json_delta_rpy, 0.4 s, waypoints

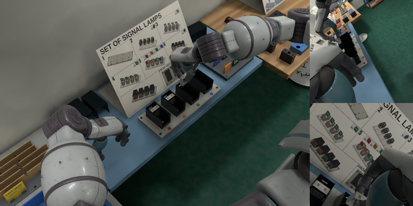R 668 -39 131, -2 -15 -99, 100 -1 -1, 11, tips 22 40 153, 30 72 154, 6 72 155. L 598 382 165, 1 0 -100, 1 100 0, 62, tips 21 -16 153, 30 -99 155, 5 -99 155. Base. Camera 62 722 1173, 44 -44 -78, -71 -71 0

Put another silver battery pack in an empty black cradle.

{"right": {"position": {"x": -0.1, "y": 2.7, "z": -2.3}, "grip": 0.00, "thumb": {"thumb_x": 0.9, "thumb_y": 13.1, "thumb_z": -3.7}, "index": {"index_x": -0.4, "index_y": -7.4, "index_z": -2.3}, "middle": {"middle_x": 0.3, "middle_y": -5.6, "middle_z": -2.3}}, "left": {"position": {"x": -0.4, "y": -1.0, "z": 0.0}, "thumb": {"thumb_x": 0.2, "thumb_y": 0.0, "thumb_z": 0.0}, "index": {"index_x": 0.0, "index_y": -0.2, "index_z": 0.0}, "middle": {"middle_x": 0.0, "middle_y": -0.1, "middle_z": 0.0}}, "base": {"forward": 0.0, "left": -0.1, "turn_left": 0.0}}
